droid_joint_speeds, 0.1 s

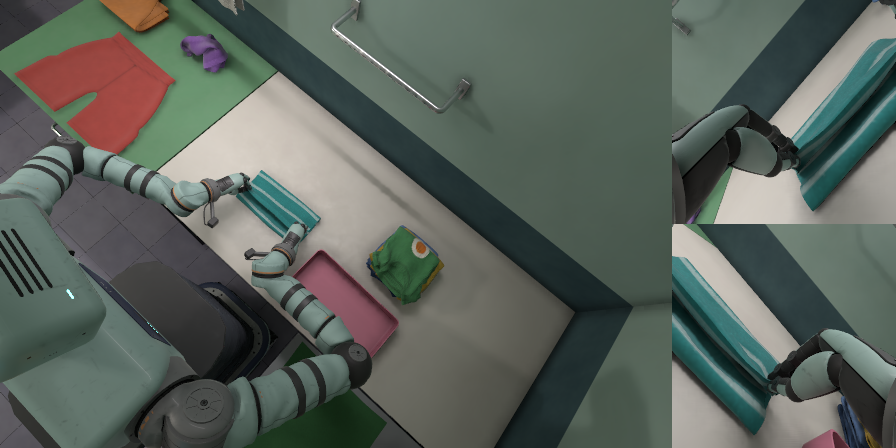R joints 59 43 -84 115 16 -88 122, 487 -71 35, 39 6 -92, 90 15 40, 0, tips 13 32 105, 18 39 104, 3 37 105. L joints 36 50 -61 119 8 -73 99, 484 134 36, 40 -8 -91, -90 16 -40, 0, tips 13 -34 105, 18 -42 105, 4 -36 104. Torso joints 225. Base. Camera 266 -272 1037, 29 13 -95, 65 -75 10

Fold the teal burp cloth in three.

[-0.02, -0.03, -0.01, -0.04, 0.12, 0.02, -0.06, 0.99, 0.000, 0.000, 0.000, 0.000, 0.000, 0.000, 0.000, 0.000, 0.000, 0.03, -0.03, -0.02, -0.03, 0.26, -0.08, -0.09, 1.00, 0.000, 0.000, 0.000, 0.000, 0.000, 0.000, 0.000, 0.000, 0.000, 0.000, 0.000, 0.000, 0.00]
